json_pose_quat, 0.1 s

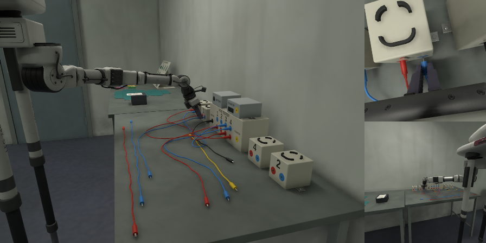R 914 333 861, 44 0 -90, 0 -100 0, 10. Base. Camera 471 -944 1239, 25 93 -29, 97 -26 -1
{"arm": {"position": [0.914, 0.333, 0.861], "rotation": [0.000, 0.975, -0.001, 0.224], "gripper": 0.010}, "base": [0.000, 0.000, 0.000]}

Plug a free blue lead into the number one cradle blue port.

{"arm": {"position": [0.923, 0.334, 0.861], "gripper": 0.000}}
